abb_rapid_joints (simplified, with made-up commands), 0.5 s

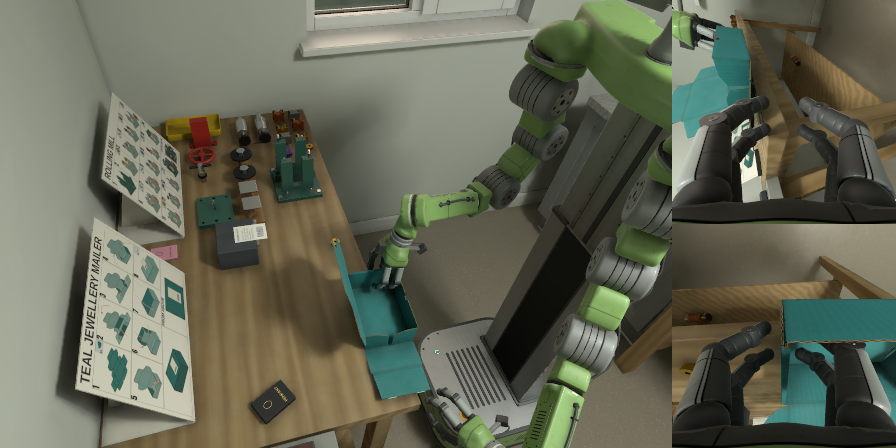R joints -17 -25 52 82 34 -113 -35, 473 -91 890, 28 2 -96, 2 100 3, 26, tips 18 -21 146, 18 21 146, -18 21 146, -18 -21 146. L joints 45 3 26 42 112 -134 -67, 445 258 843, 31 -89 -34, -11 32 -94, 32, tips 18 24 147, 18 -24 147, -18 -24 147, -18 25 146. Torso joints 771. Base. Camera 822 594 1893, -21 -66 -72, -96 26 4
T_ROB_R: MoveAbsJ [-17.2,-25.3,51.8,81.7,33.5,-112.8,-35.0], v10, fine, tool0;
T_ROB_R: g_MoveTo 26.2;
T_ROB_R: Set_thumb [18.3,-21.2,146.3];
T_ROB_R: Set_index [18.4,21.0,146.4];
T_ROB_R: Set_middle [-18.4,21.0,146.2];
T_ROB_R: Set_ring [-18.4,-20.5,146.0];
T_ROB_L: MoveAbsJ [44.7,3.3,25.9,42.4,112.1,-134.4,-67.2], v10, fine, tool0;
T_ROB_L: g_MoveTo 32.4;
T_ROB_L: Set_thumb [18.0,24.0,147.0];
T_ROB_L: Set_index [18.4,-24.3,146.6];
T_ROB_L: Set_middle [-18.4,-23.9,146.7];
T_ROB_L: Set_ring [-18.4,24.6,146.5];
Set_torso [771.0];
Set_base [0.0,0.0,0.0];

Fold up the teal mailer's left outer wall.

T_ROB_R: MoveAbsJ [-17.0,-25.2,57.1,81.8,38.0,-120.9,-31.1], v60, fine, tool0;
T_ROB_R: g_MoveTo 26.1;
T_ROB_R: Set_thumb [18.3,-20.6,146.8];
T_ROB_R: Set_index [18.4,21.1,146.3];
T_ROB_R: Set_middle [-18.4,20.5,146.2];
T_ROB_R: Set_ring [-18.4,-20.6,146.0];
T_ROB_L: MoveAbsJ [44.7,3.1,26.1,42.5,112.2,-134.5,-67.1], v10, fine, tool0;
T_ROB_L: g_MoveTo 32.5;
T_ROB_L: Set_thumb [18.0,23.3,146.2];
T_ROB_L: Set_index [18.4,-24.5,146.9];
T_ROB_L: Set_middle [-18.4,-24.0,147.0];
T_ROB_L: Set_ring [-18.4,24.7,146.4];
Set_base [0.1,0.0,0.0];
